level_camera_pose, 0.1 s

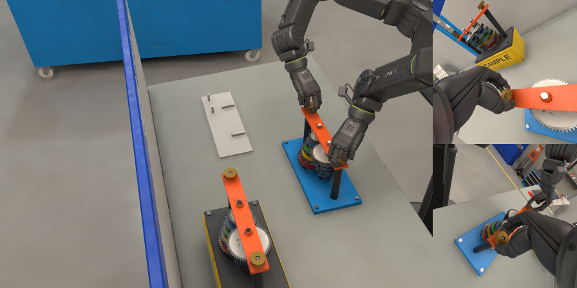R 201 874 1040, 0 100 1, 49 1 -87, 25, tips 12 22 104, 20 59 106, 5 59 105, -8 33 55, -18 33 50. L 247 873 823, 1 100 0, 69 0 72, 23, tips 14 -22 104, 20 -56 105, 5 -57 105, -8 -33 54, -18 -33 48. Base. Camera 1047, -6 70 72, 100 8 0
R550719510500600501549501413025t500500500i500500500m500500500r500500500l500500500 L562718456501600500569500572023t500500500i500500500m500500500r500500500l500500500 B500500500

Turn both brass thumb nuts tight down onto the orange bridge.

R550718510500600500498500400008t503518494i499487497m500487496r500500498l500500499 L562718456500600500598500522008t500479493i499508498m500509497r500500498l501500499
